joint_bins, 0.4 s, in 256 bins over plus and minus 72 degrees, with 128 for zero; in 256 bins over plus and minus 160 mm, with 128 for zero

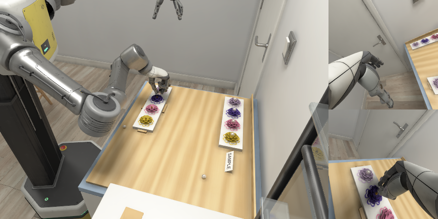R joints 54 43 -72 122 26 -78 76, 586 -61 79, 2 0 -100, 97 26 2, 7, tips 17 38 135, 26 60 136, 7 63 135, -11 44 67. L joints 74 62 -53 123 63 -91 73, 642 190 336, 0 0 -100, -100 0 0, 104, tips 9 10 133, 25 -112 135, 6 -113 135, -11 -113 131. Torso joints 739. Base. Camera 524 -952 702, 8 77 -64, 100 -9 1

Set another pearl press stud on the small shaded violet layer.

126 129 128 130 127 127 129 0 128 128 128 128 128 128 128 128 128 128 128 127 128 128 128 128 128 128 128 255 128 128 128 128 128 128 128 128 128 128 128 128 128 128 128 128
